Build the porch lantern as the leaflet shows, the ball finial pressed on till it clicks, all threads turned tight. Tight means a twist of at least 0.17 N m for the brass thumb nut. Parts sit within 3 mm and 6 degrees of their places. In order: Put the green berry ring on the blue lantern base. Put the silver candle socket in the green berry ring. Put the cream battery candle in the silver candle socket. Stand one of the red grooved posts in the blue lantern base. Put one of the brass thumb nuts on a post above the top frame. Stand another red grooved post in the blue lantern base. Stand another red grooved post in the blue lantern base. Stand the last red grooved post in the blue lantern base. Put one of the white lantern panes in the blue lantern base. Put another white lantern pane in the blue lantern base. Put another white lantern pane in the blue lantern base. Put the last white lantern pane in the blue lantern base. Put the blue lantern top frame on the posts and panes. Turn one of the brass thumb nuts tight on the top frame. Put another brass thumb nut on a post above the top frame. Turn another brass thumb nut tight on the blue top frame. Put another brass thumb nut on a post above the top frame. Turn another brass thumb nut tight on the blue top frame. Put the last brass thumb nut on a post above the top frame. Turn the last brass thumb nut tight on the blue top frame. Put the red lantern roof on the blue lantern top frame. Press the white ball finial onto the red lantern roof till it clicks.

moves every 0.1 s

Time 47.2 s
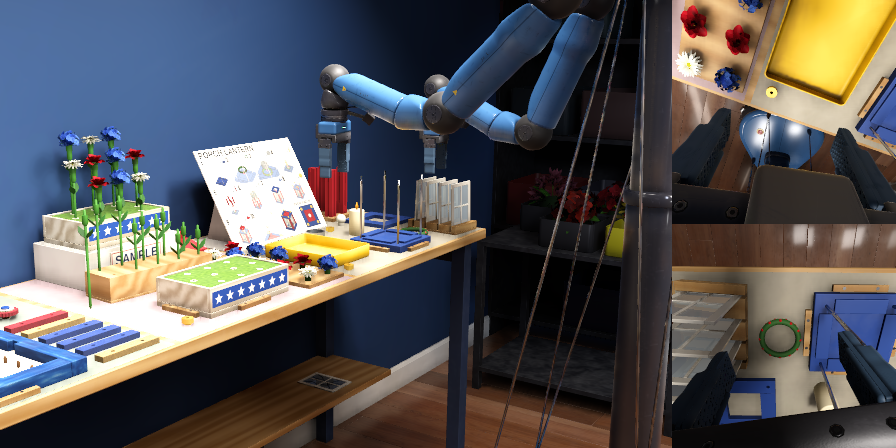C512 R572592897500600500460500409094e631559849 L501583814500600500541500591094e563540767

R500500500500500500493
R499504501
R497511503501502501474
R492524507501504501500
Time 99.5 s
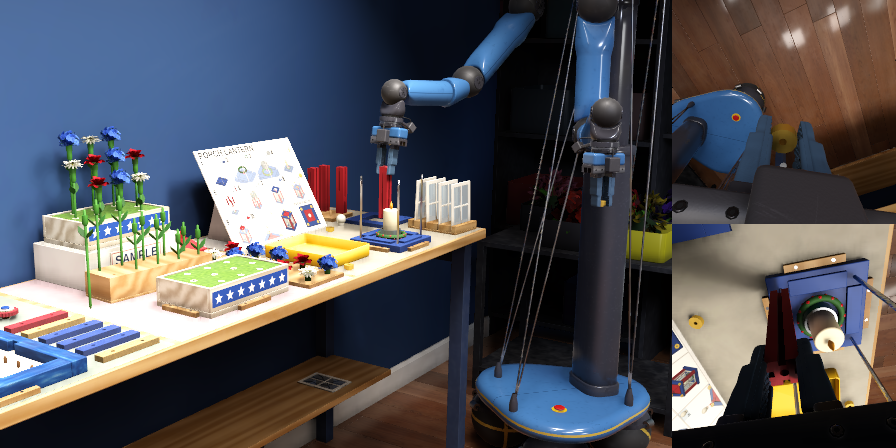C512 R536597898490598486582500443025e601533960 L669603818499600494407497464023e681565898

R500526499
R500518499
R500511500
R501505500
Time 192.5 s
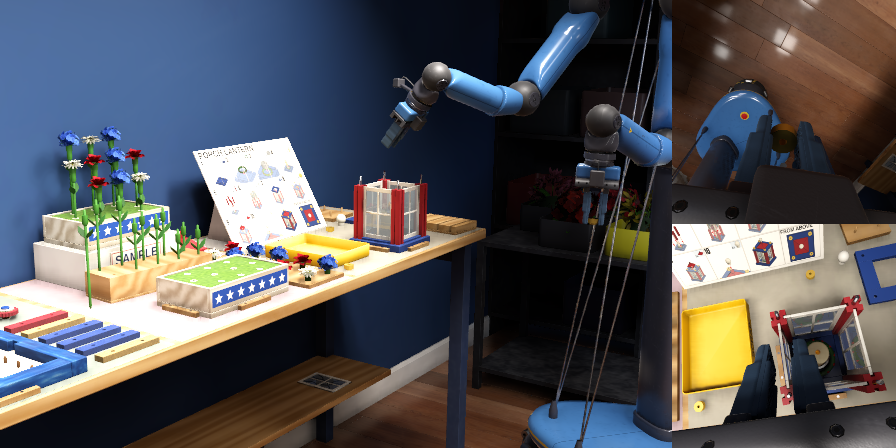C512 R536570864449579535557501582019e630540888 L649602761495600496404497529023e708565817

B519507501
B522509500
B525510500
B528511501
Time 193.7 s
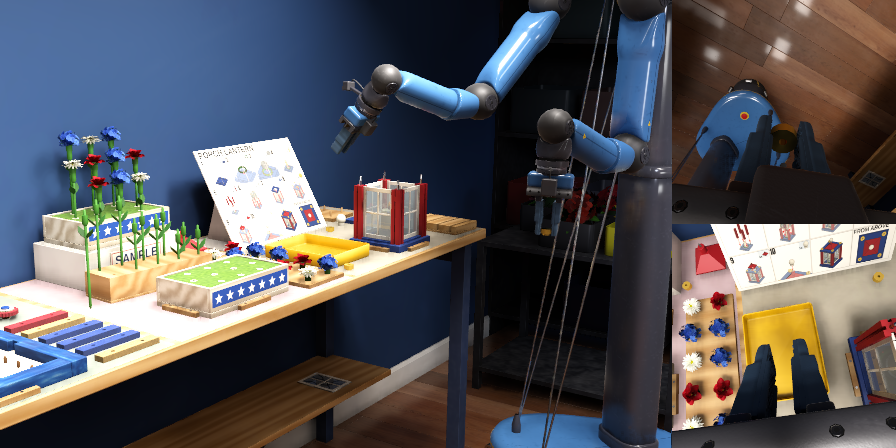C512 R501570836449579535557500582019e597540862 L615603734495600496404497529023e675565791

B530512501
B528511501
B526510501
B523508501
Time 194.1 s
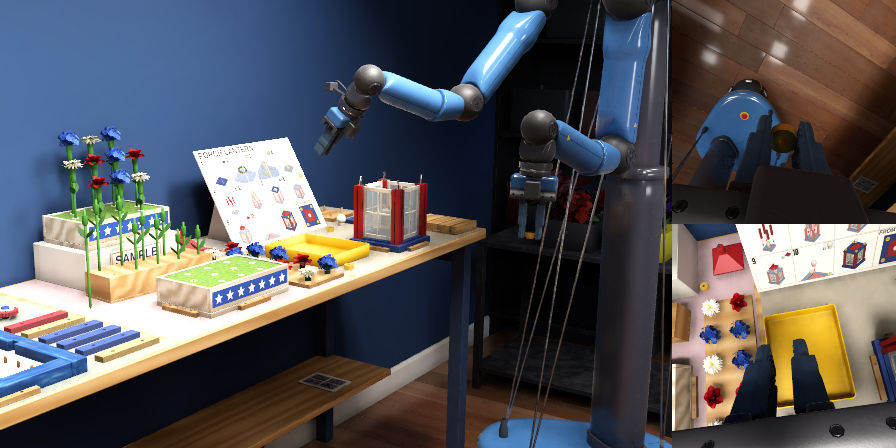C512 R491570827449579534557500582019e586540853 L605603726496600496404497528023e665565783

B519507501
B514506500
B510505500
B507503500
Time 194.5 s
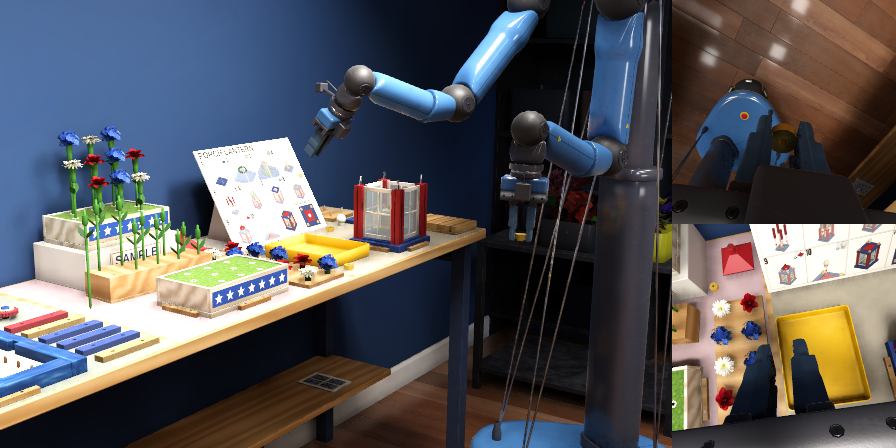C512 R486570823449579534556500583019e580540849 L600603722496600496404497528023e659565778

hold
hold
hold
R504503511498503500500
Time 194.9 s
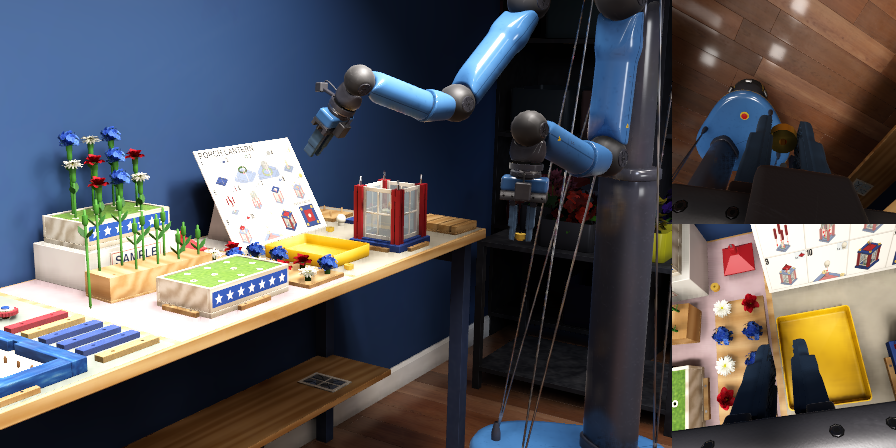C512 R486570823449579534557501582019e580540848 L600603722495600496404497528023e658565777

R508508522496506499500
R513514534493510499500
R516517544491513499500
R519519550491514498500
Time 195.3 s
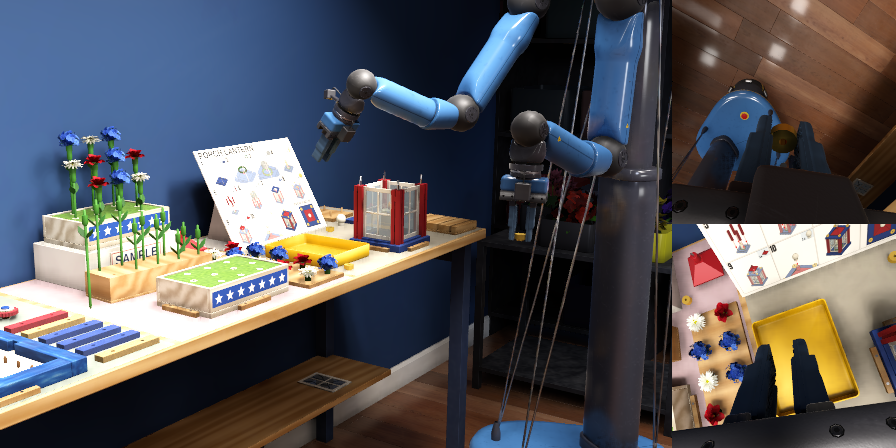C512 R492577840456584533570508571019e584548857 L600603722495600496404497528023e658565777

R520519553491515498500
R521520554492517498500
R521520554492517498500
R520520553492517498500
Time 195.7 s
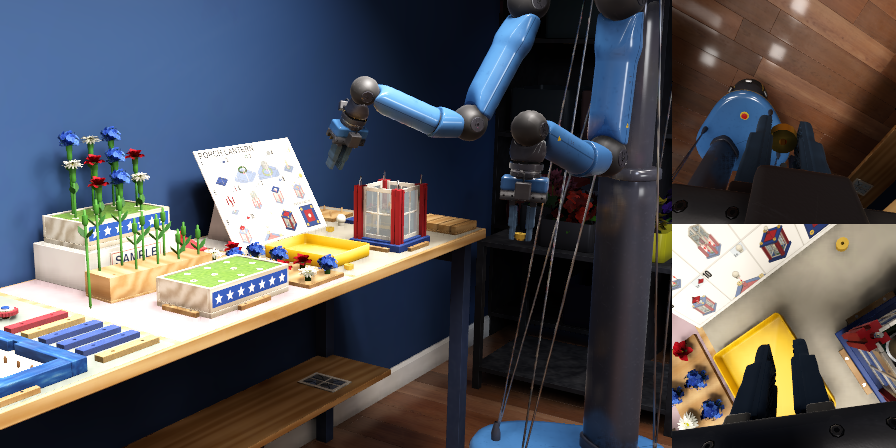C512 R500585861466589531584514553019e592555870 L600603722495600496404497528023e658565777

R520520553493517498500
R520520552494517497500
R521520553494517497500
R520519553495518497500
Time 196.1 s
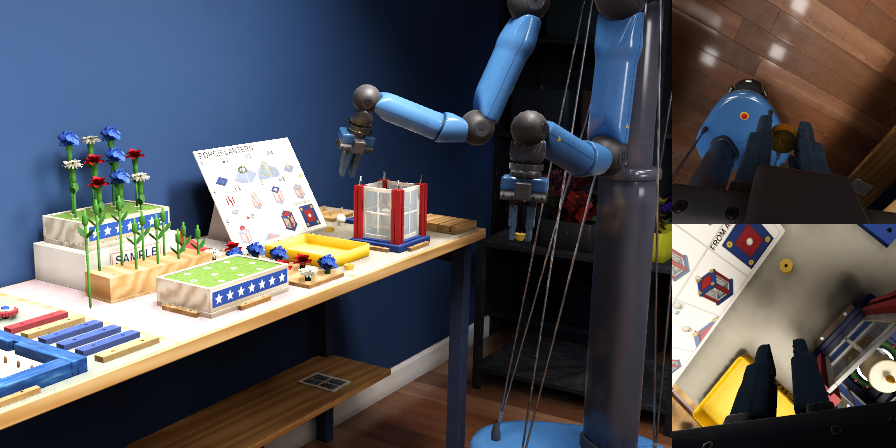C512 R510595887479593529596514525019e598559879 L600603722495600496404497528023e658565777

R520519553495518497500
R521520553495518497500
R521520553496518497500
R520521552497518497500
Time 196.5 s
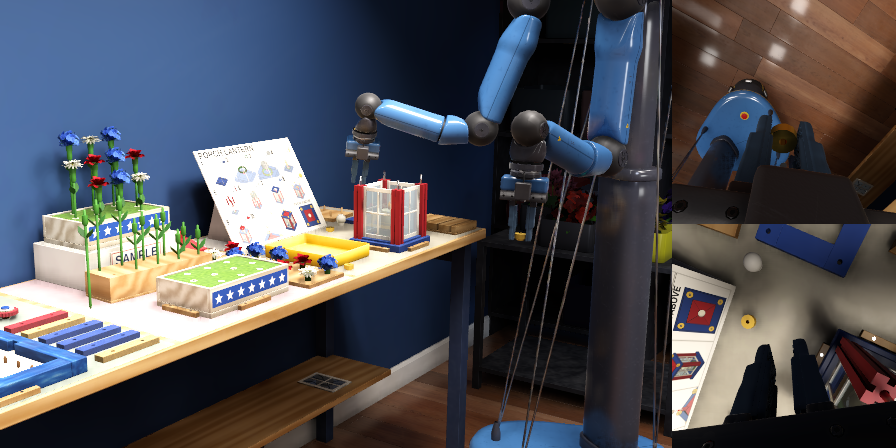C512 R518604911491596526599511496019e602561887 L600603722495600496404497528023e658565777

R520523551498518497511
R519527549498518497500
R518530548498518497522
R518533547499518497500
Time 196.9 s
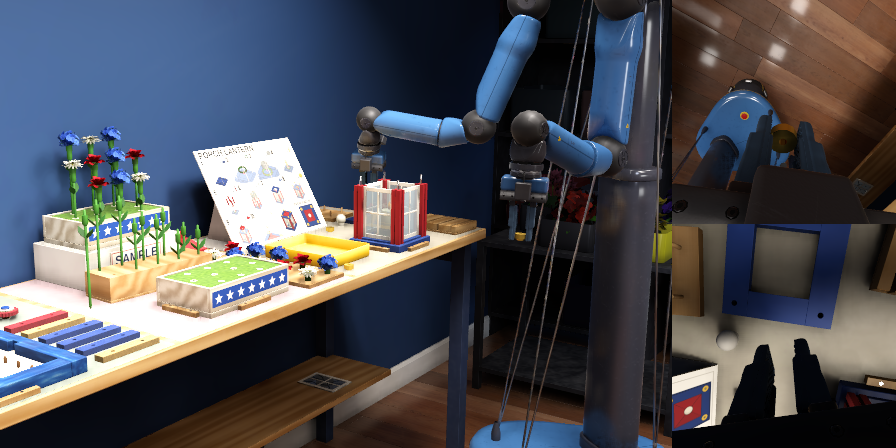C512 R526615930501597524596506472021e601560893 L600603722495600496404497528023e658565777

R517533545500518496528
R516531541500516496500
R514527537501514497503
R511520527501511498500
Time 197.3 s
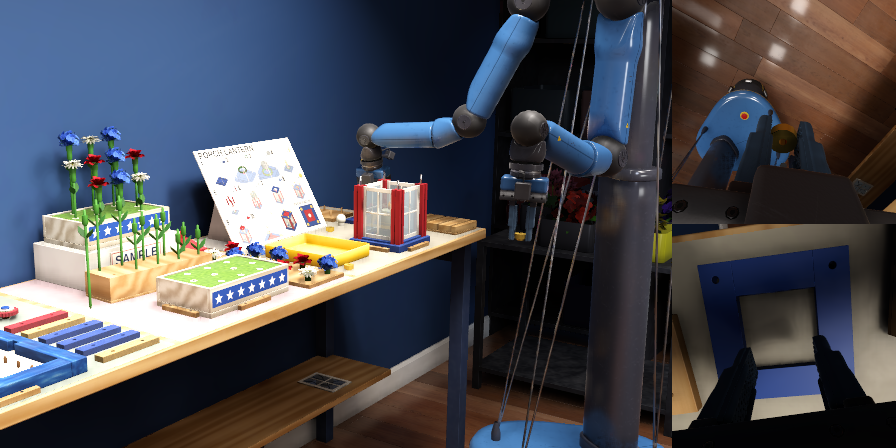C512 R533629949512597521586500449052e596557902 L600603722495600496404497528023e658565777

R507512517501507499500
R503505508
R500501502
R500500500500500500500
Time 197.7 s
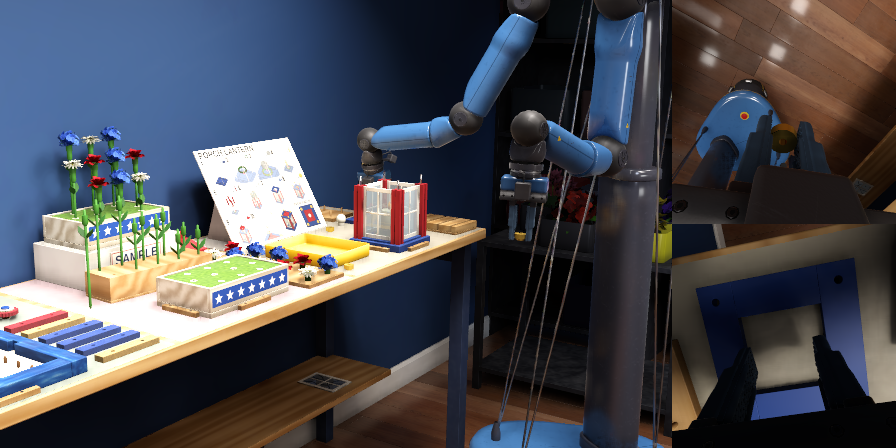C512 R534632954515597521582500443052e594555904 L600603722495600496404497528023e658565777

hold
R500501499
R500509498
R499518498
R499518499
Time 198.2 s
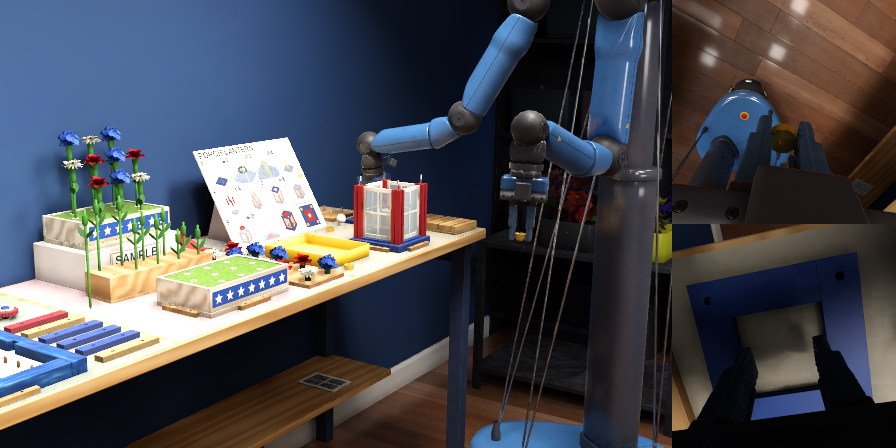C512 R534635953515597521582500443052e592555905 L600603722495600496404497528023e658565777

R499514499
R500508500
R500502500500500500519
hold
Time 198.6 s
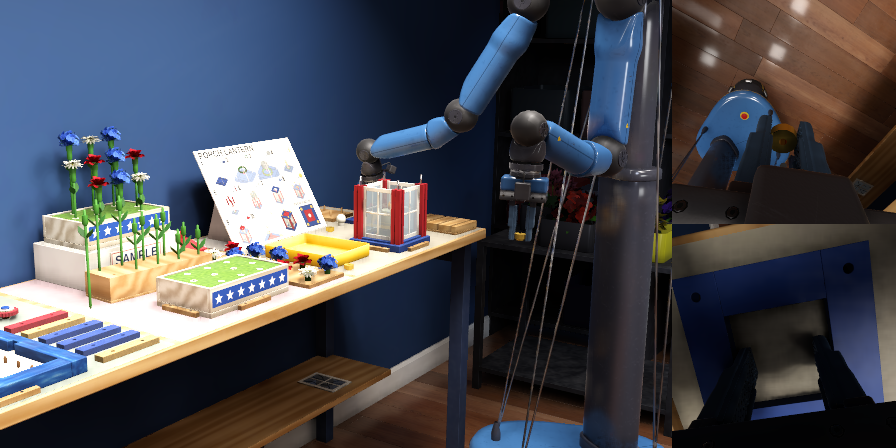C512 R534641953515597521582500443052e591553906 L600603722495600496404497528023e658565777

R500500500
R500501500
hold
hold
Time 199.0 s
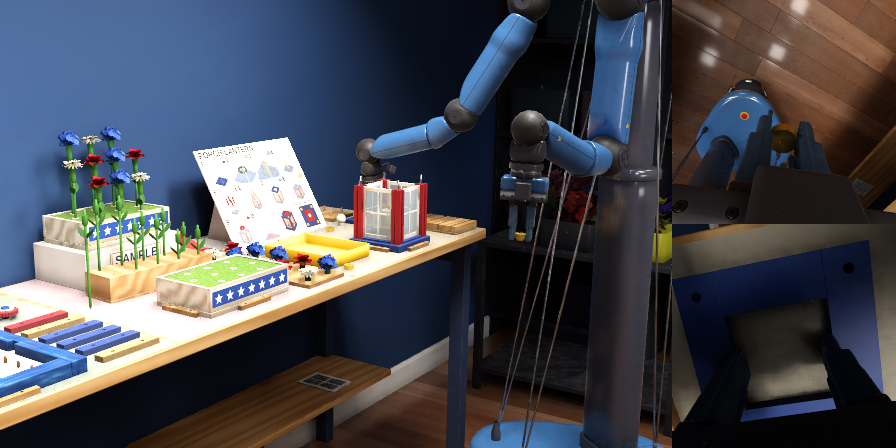C512 R534641953515597521582500443065e590553906 L600603722495600496404497528023e658565777

R500489499500497500500
R500477497499494501500
R500466494498488501500
R500458491497481501500
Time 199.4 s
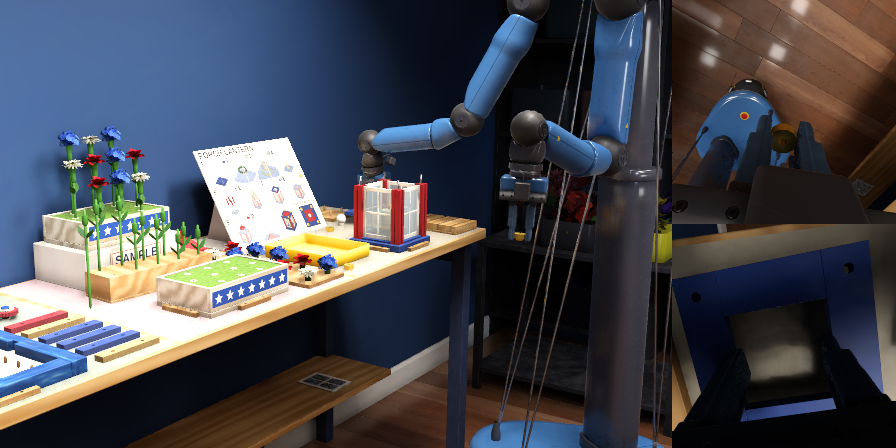C512 R534632952512597521588500452065e596557903 L600603722496600496404497528023e658565777

R499450489497476501500
R500445488497473502500
R499442487497471502500
R499442487498470501500
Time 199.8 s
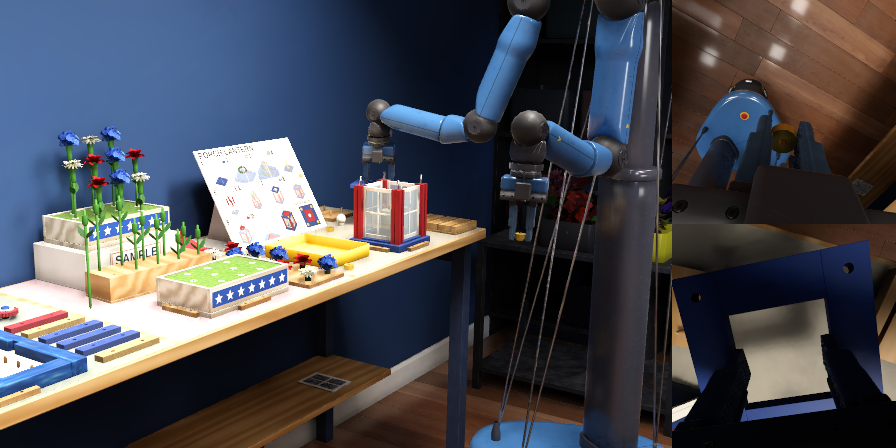C512 R534608946501598519599501490065e604560898 L600603722495600496404497528023e658565777

R499442486499470502500
R499445482500470502500
R501459468501469502500
R502476453502468503500
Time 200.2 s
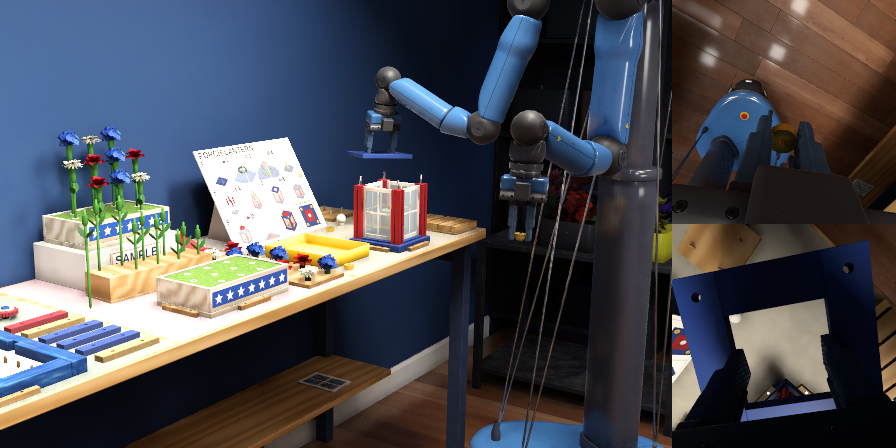C512 R534586937489598517593504536065e606561896 L600603722496600496404497528023e658565777

R503490444503469503500
R503500443504471503500
R502506450504475502500
R502509460503480502500
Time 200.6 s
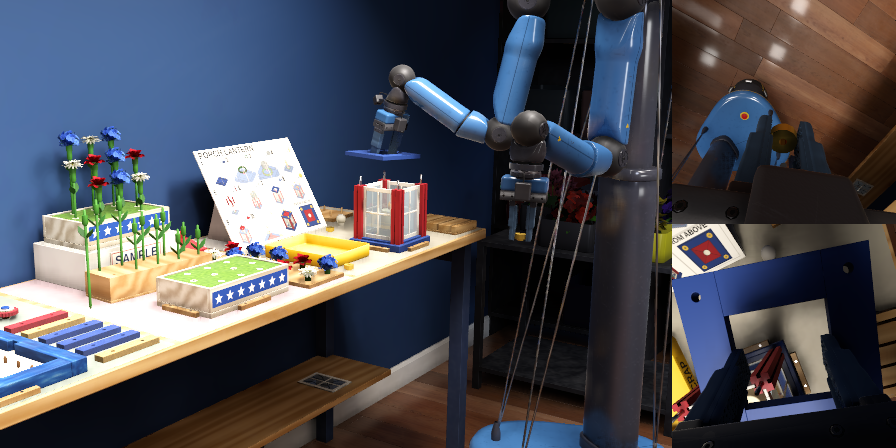C512 R535584915479596516572505569065e617565888 L600603722495600496404497528023e658565777

R501509473502486502500
R501507484501492501500
R500503492500496500500
hold
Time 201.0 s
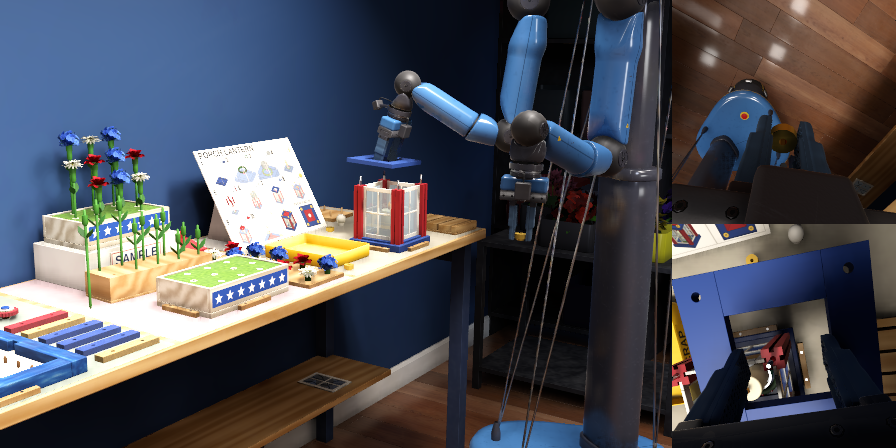C512 R536587905474596514558503582065e623565886 L600603722495600496404497528023e658565777

hold
hold
R502500490
R503501479
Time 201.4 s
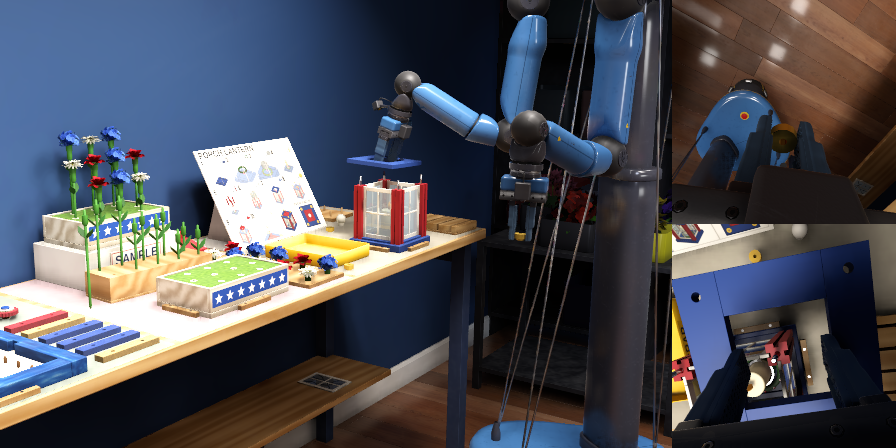C512 R536587901474596514558504582065e623565885 L600603722495600496404497528023e658565777

R504501472
R504501469
R504502469
R504502470
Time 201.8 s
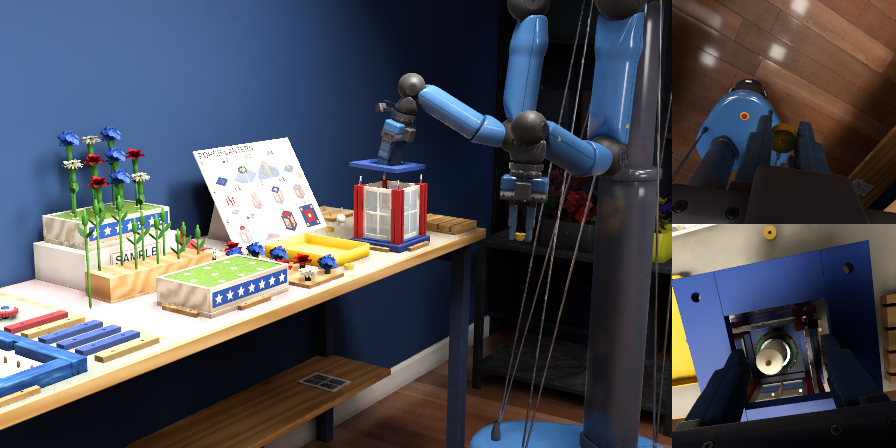C512 R538588888474596514558503582065e625565884 L600603722495600496404497528023e658565777

R504501470
R503501472
R502503480
R502505489
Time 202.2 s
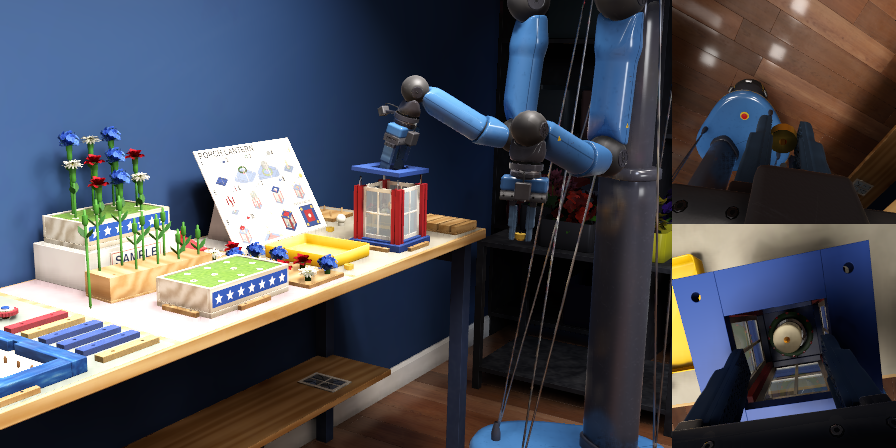C512 R539590878474596514558503582065e626565884 L600603722495600496404497528023e658565777

R501507496
R500509499
R501509500
R502510501
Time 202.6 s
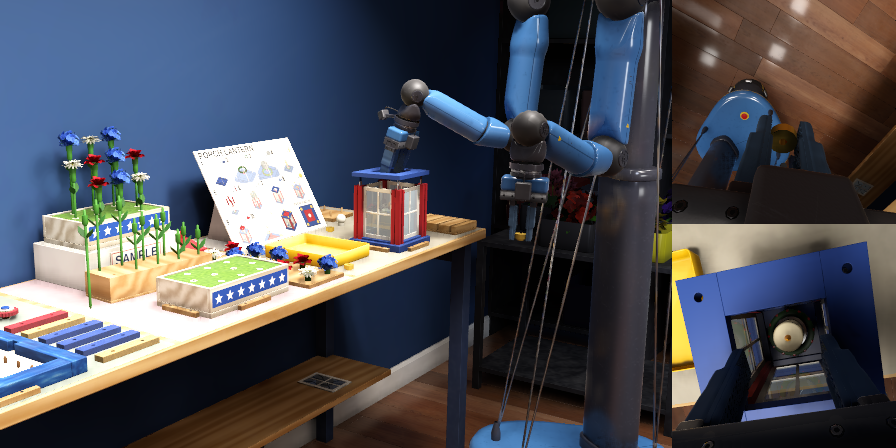C512 R539592877475596515558503582064e627565884 L600603722495600496404497528023e658565777

R502508501
R501503500
hold
hold
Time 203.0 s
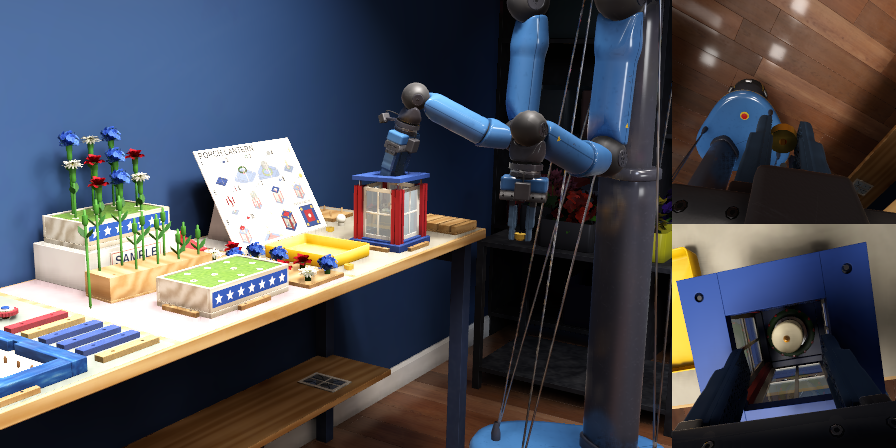C512 R540594877474596514558504582065e628566884 L600603722495600496404497528023e658565777

R501503500
R501507500
R501509500500500499500
R500510500499500497500
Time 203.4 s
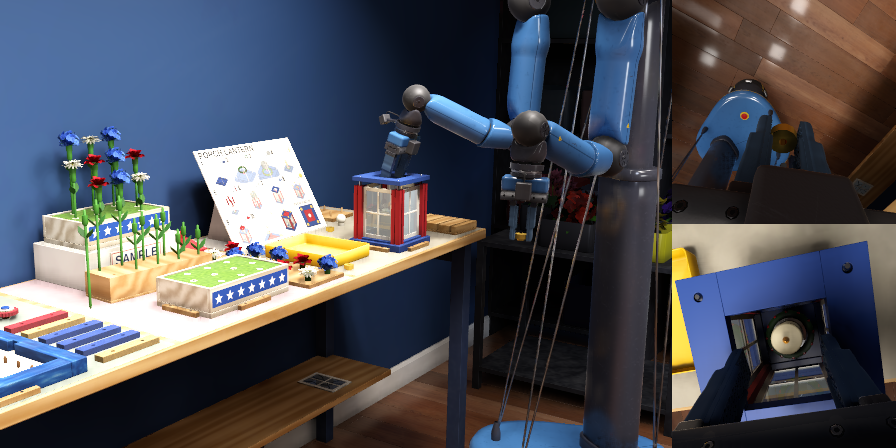C512 R540595877474595516557503582065e629565884 L600603721495600496404497528023e658565777

R499511500499500495500
R499511500498500495500
R499510500497500497500
hold
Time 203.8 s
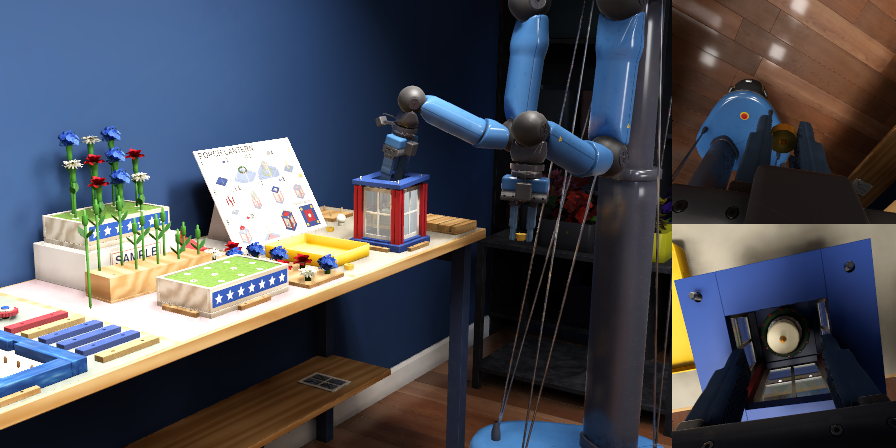C512 R540596877479596518557497582065e626565883 L600603721495600496404497528023e658565777

hold
hold
R499502500496500501500
R500497500496500503500
R500493500496500504500
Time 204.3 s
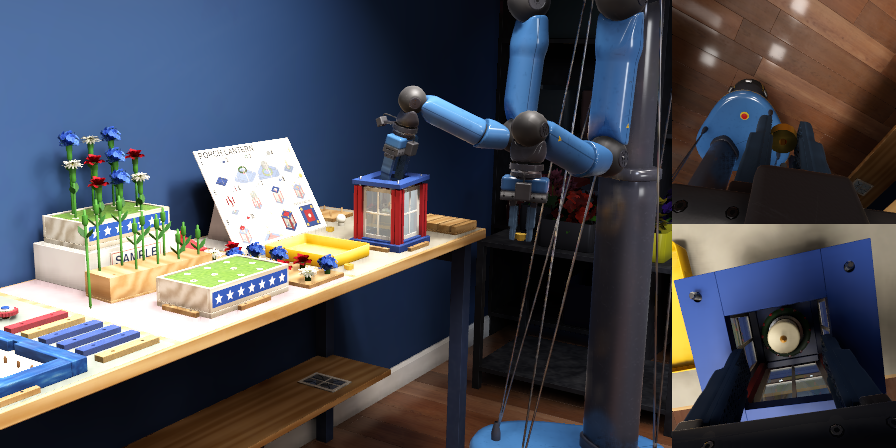C512 R540596877477596516557500582065e627566884 L600603722495600496404497528023e658566777

R501491500497501504500
R502493500
R501497500500500501500
hold
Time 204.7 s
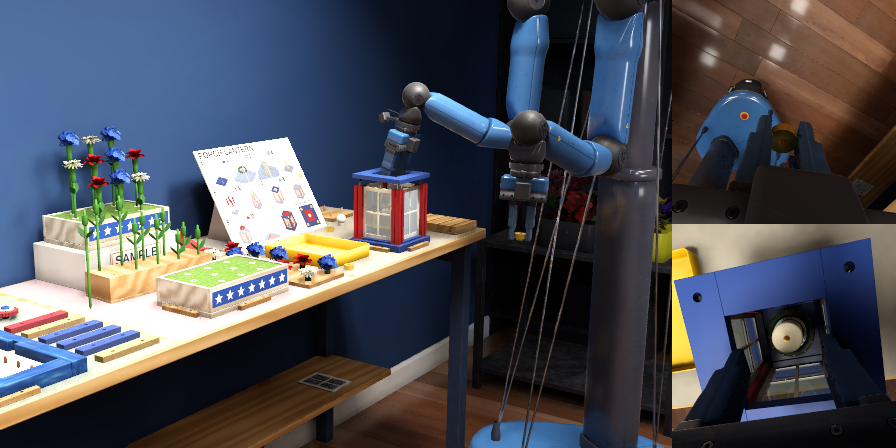C512 R540594877474595514558504582065e628566884 L600603722495600496404497528023e658565777

hold
R501504500
R501507500
R501508500500500499500
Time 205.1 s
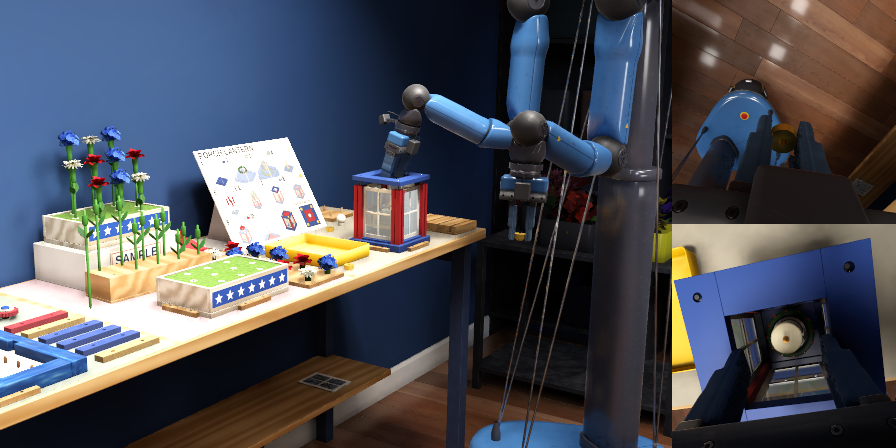C512 R540595877474596514557503582065e629566884 L600603722495600496404497528023e658565777

R501507500500500498500
R500508499500500496500
R499509499501500494500
R498507499
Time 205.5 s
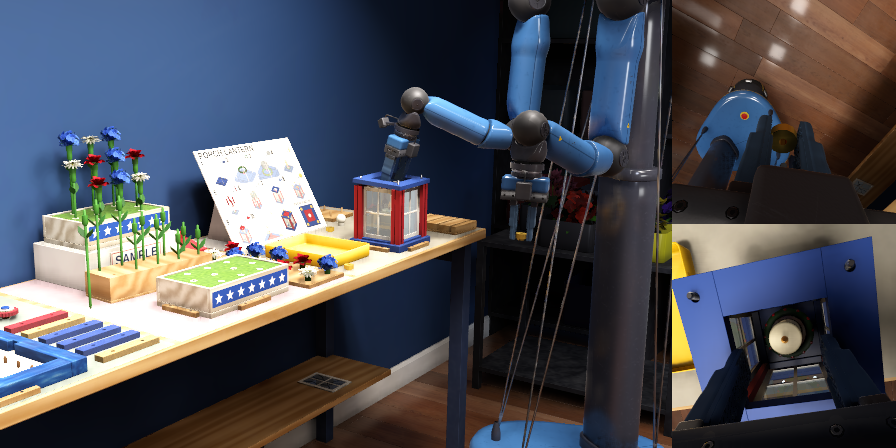C512 R540598877477596515557501582065e628566884 L601603722495600496404497528023e658565777

R498502500500500497500
hold
hold
R500501500501500500490 L496497511500498500500
